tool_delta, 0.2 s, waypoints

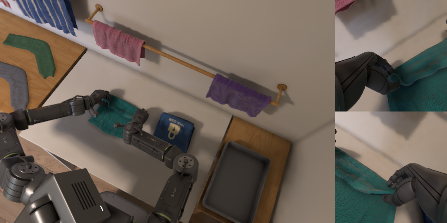R -60 1166 518, -7 94 33, 42 -27 86, 22, tips 13 22 105, 18 57 105, 3 57 105, -11 57 102, -23 59 92. L -218 1165 597, 31 94 14, -42 27 -86, 18, tips 13 -24 104, 17 -55 105, 4 -55 105, -11 -55 102, -23 -57 92. Base. Camera 1999, 7 90 43, 100 -8 0

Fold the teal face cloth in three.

R500492498510495502504t500499500i500501500m500501500r500501500l500501500 L500509498489495498507t500503500i500498500m500498500r500497500l500497500 B500500500
